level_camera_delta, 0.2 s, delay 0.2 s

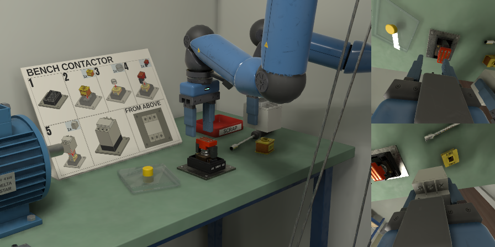R 200 438 1507, 0 100 -1, 73 1 68, 62. L 32 440 1411, -1 100 -1, 73 1 68, 50. Base. Camera 559, 0 29 96, 100 1 0

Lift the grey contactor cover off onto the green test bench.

R586520540500500499488 L516514525501500500500 B500500500
